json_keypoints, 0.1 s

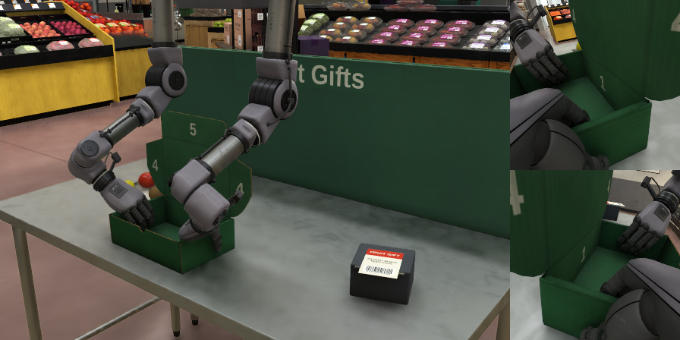R 222 -111 831, -44 3 -90, -3 100 5, 7, tips 15 37 125, 22 59 126, 5 60 126, -12 60 122, -31 59 109. L 219 153 831, -46 -1 -89, 5 100 -4, 5, tips 17 -40 123, 22 -60 124, 5 -59 124, -12 -58 122, -30 -58 109. Base. Camera 1056 1074 1423, -69 -65 -31, -68 73 -2
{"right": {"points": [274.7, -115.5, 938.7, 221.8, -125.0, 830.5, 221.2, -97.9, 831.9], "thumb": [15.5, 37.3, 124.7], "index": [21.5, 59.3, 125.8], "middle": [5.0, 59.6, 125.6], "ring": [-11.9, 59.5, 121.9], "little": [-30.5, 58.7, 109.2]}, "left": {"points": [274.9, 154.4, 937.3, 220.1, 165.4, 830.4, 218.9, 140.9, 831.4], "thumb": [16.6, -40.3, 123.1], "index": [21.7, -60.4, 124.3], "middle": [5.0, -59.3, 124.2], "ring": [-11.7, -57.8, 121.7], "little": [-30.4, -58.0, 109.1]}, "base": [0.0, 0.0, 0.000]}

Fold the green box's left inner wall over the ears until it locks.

{"right": {"points": [276.0, -117.8, 926.6, 214.3, -125.0, 823.4, 213.9, -105.0, 824.2], "thumb": [15.4, 41.3, 123.7], "index": [21.5, 57.3, 125.8], "middle": [5.0, 58.6, 125.3], "ring": [-11.9, 57.7, 121.1], "little": [-30.5, 57.7, 109.2]}, "left": {"points": [273.5, 154.0, 933.4, 216.5, 163.0, 827.7, 215.5, 143.1, 828.4], "thumb": [16.6, -44.3, 122.1], "index": [21.7, -58.4, 124.3], "middle": [5.0, -58.3, 124.2], "ring": [-11.7, -56.8, 121.7], "little": [-30.6, -58.3, 109.1]}}
